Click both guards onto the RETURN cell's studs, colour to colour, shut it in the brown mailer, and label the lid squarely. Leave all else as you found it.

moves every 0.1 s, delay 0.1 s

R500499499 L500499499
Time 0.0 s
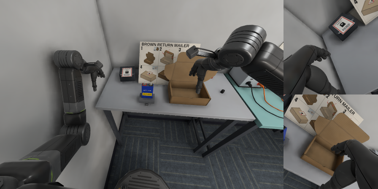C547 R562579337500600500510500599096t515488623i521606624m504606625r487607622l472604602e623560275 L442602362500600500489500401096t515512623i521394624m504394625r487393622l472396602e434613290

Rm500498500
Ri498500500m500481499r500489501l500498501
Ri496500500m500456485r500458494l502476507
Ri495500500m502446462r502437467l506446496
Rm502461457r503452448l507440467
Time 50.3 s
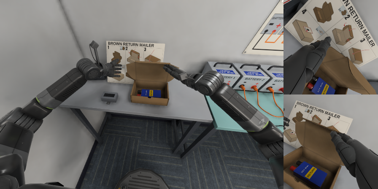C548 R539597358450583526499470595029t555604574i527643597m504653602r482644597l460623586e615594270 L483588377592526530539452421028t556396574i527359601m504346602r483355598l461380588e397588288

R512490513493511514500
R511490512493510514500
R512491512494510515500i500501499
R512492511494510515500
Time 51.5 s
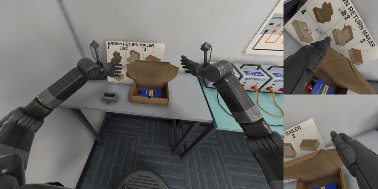C547 R550588375419548534547516587029t555604574i527644597m504653602r482644597l460623586e608598275 L484588380592526530539452421028t556396574i526359601m504346602r483355598l461379588e401588291

R503502523494510514500 L507502527i500497496e518497515
R501503524493511515500 L507502527e518495515
R500504524493511515500 L507501526
R499505524493510514500 L506502526500499500500
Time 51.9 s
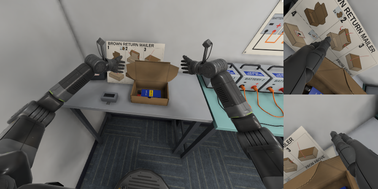C548 R551589385416534542553536576029t555604574i527644597m504653602r482644597l460623586e600599279 L487590392592526529539452421028t556396574i526360601m504346602r483355598l461379588e408587297

R499504520495509512500 L506501522i500501500
R499502511497505507500 L503500512i501497496l500501501
R500500502499502502500 L501499502l500498497
hold
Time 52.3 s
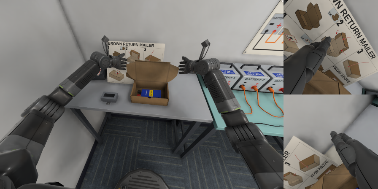C548 R550590393416526548555548568029t555604574i527644597m504653602r482644597l460623586e596599282 L488591400592526530539452422028t556396574i526360602m504346602r483355598l461380589e413586300

hold
Li500501500
Li500497496
R501498499 L500499499l499498497
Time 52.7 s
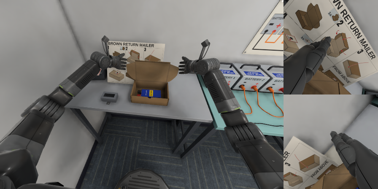C548 R550590393417526549555548568029t555604574i527644597m504653602r482644597l460623586e596599282 L488590400592526530539452422027t556396574i526361602m504346602r483355598l461379588e413586301

R501498498
hold
Li500501500
Li500497497
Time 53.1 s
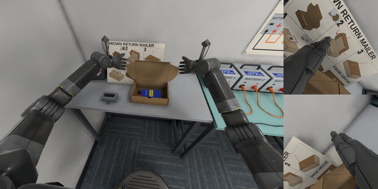C548 R551590392417526549555548568029t555604574i527644597m504653602r482644597l460623586e596599282 L488590400592526530539452422028t556396574i526359600m504346602r483355598l461380588e413586301

hold
R498498498500494500500 L502499497500506500500
R496498497500486500500 L504499495500514500500i500500499
R494498495500483500500 L506498494500517500500i500500499
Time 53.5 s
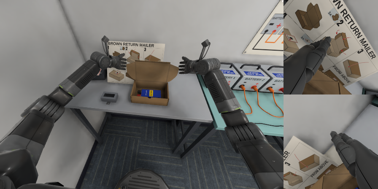C548 R550590392414526544551548571029t555604574i527644597m504653602r482644597l460623586e596598283 L489591399593526525535452420029t556396574i526357598m504346602r483355598l461380588e413586301

R493499493500484500500 L507498492500516500500i501500500
R491499489501490500500 L508498487501510500500i501497496
R489499484 L507498482
R486499481500502500500 L508499479500498500500i499500500
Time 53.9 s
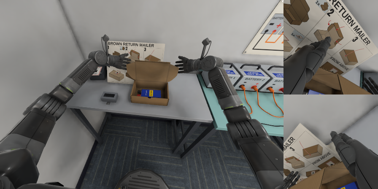C548 R546590388407526528537548580029t555604574i527644597m504653602r482644597l460623586e597597282 L492590394596525508519452414028t556396574i527359600m504346602r483355598l461380588e413586300

R485498482500505499500 L510498479500495501500i500501500
R482499487498509499500l500500499 L516499482498492501500i500497496l500498497
R477498492496512500500 L522498486496488501500l500499498e504498503
R475495497492512500500l501498503 L525496491492488502500l500502502
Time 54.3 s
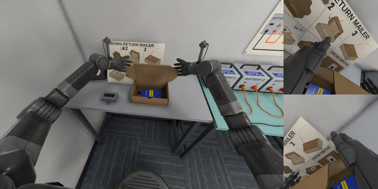C548 R541590383411529536546548575029t555604574i527644597m504653602r482644597l459625582e596601280 L495591388595528516528451417028t556396574i526361602m504346602r483355598l460377585e411586299

R476495501488510501500r500499501l501498502 L525494495489490502500l500500498
R481494505485508501500r500500501l501498502 L521495500485492502500l500499497
R484494507483507501500l501498503 L518494503483493503500l500498495
R486495503488505501500l501497505 L516495500488495502500
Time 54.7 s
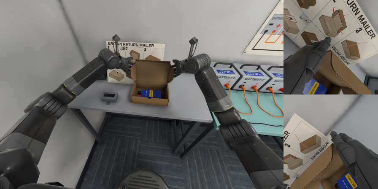C548 R533589384417536542555560558029t555604574i527644597m504653602r482645598l460624583e588595288 L503590387590535524541440432028t556396574i526359601m504346602r483355598l460378586e420582306

R486497497495504501500l500497505e492493508 L514497494496496501500l500500497
R489501488505502499500r500500499l500497503 L509502486505498500500l499499497
R492504480513501499500 L503504479512499498500l500501501
R494507476517500499500 L500507475516500497500i501497496
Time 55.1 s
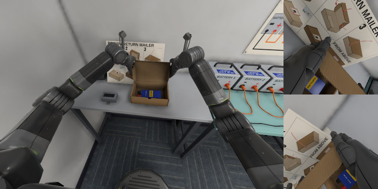C548 R529589382419538545559561554029t555604574i527644597m504653602r482646596l460622586e588598286 L507590384589538527546439435028t556396574i526359600m504346602r483355597l460375579e419584304

R495508476517500499500r500499502 L499509474517500497500l500502503
R495510477516500499500 L500511476517500497500i500497495l500503504e482522480
R496511477515500500500r500498503 L500512477515500497500i500497495
R496513478514499500500r500499501 L500513477513501497500i500497495r499501501l499503504
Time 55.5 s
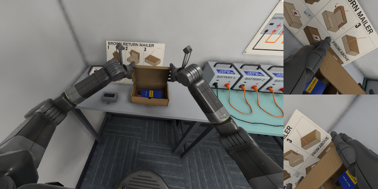C548 R528593373420529553560545566029t555604574i527644597m504653602r483646596l461621588e593609275 L506593376589528535544455422029t556396574i527358599m504346602r483355597l461375581e412592297

R496514479513499500500r499499501l499501498 L500514478512501497500i500497495l499503504
R496515480512498499500r499499501 L500515479511502499500i500497494l499503504
R497515480510496497500t499501500r499498502l499501497 L499516480510503501500i500498494l499503504
R499514483506492494500l499501497e518500482 L498515483508507504500l499503504
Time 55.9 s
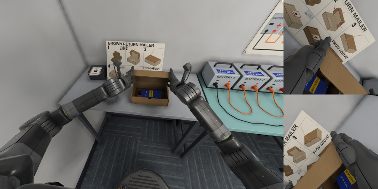C548 R527598365420521556560531574030t556604574i527644597m504653602r482646596l461621588e596617264 L506599368590521538543469415030t556396574i527357597m504346602r483355597l461377583e408601288

R501514485503488491500t499500500r500498502l498502496e526488491 L496514485506512508500i500500499r499502501l499503504
R503513488502486488500r500497503l498503494e529482496 L495512488504514511500i500502503l499503504
R503513488501486487500l498504493e528480499 L494512490503514513500i500502503l500503504
R504511490501486486500t498500501l499504493 L493511491504513514500i500501502r499500501l500499499
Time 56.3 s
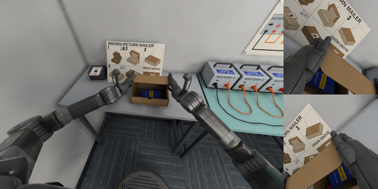C547 R528604359416531544551518584030t556604574i527644597m505654601r483645597l460622586e607611262 L504605362592530525532482407030t557397574i527357596m504346602r482356597l459380588e400595287

R504510491501487486500t500500501l500502497 L493511492504513514500i500500501r500500501l501497497
R505510491501487486500t501500501r500498503 L493510493504513514500i500499500
R505510492501487486500t498501500r500498502 L493510494505513514500r501500500
R506510493501487485500i500499501m499498502r500501499l500501499 L493511495506513514500e492474506
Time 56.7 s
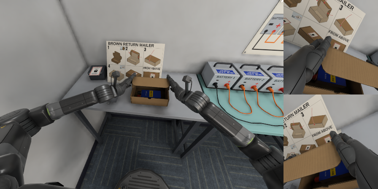C547 R530609355417548530537506593031t557603574i527644596m505655600r482643600l460623586e615602263 L500610359587547511517493402030t558397574i527356597m505346601r482356598l460377585e395585288

R506510494502488484500 L493510495506512514500t498500501
R506510494503488484500t497501501m499498503r500502498 L493510496506512514500
R506510495504488485500i501499501l500501498 L493510497507512514500t497499502m500501500
R506511495504488485500 L493511497508511515500t496499502
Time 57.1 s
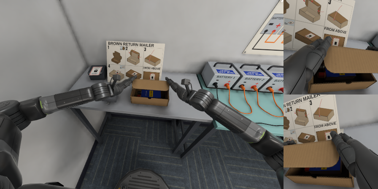C547 R533614352426564520522495597030t556604574i526643597m504654601r482644598l460624585e620594264 L497614356577563503500504400031t557397574i527356596m504346601r482355598l460377585e393576290

R506512495504489484500t496501501i500499502m500499501 L493512496508511515500t497499501
R506513496505490484500t499500501l500501499 L493513497508510515500t496499501
R505514496506491484500i500501500m501499501 L493515497509509514500t498500501
R503511497505494489500m501498501 L495511498507505509500t497499501m500500501
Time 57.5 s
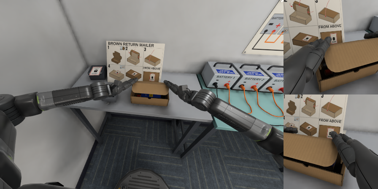C547 R536620350439578515505484599029t555604575i527643598m503654602r482644598l460623586e622591264 L493620355563578502483515403030t556396575i527356597m504347601r482355598l460377585e392572291

Rm501499500l500502498 L498505499503502504500
Rt501500500i500500499m500501499 Lt497499500
Ri500500499
R500499500500500499500i500501498
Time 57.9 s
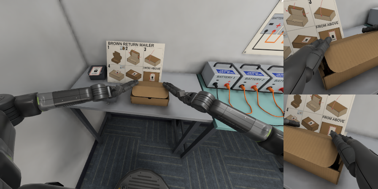C547 R537622349444581516500481598029t556604575i527643598m504653602r482644598l460624584e622590264 L492622355558581504479519404030t556396575i527356597m504347602r482355598l460377585e392572291

R503496495502497494500t501500499
R507491488506494489500t500500499e508486497
R509487484508493485500
R510487483508493484500t499500500
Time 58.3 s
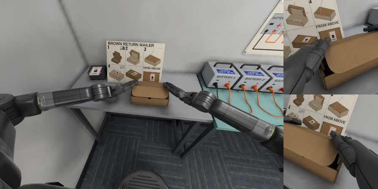C547 R540620346452586518493476597029t556604574i526641600m504654602r482644598l460624584e625586262 L492622355558581503479519404029t554396575i527356597m504347602r482355598l460377585e392572290

R509488483508492484500
R508489484508492484500 Lt500500499
R505490485508492484500
R503491485508492484500
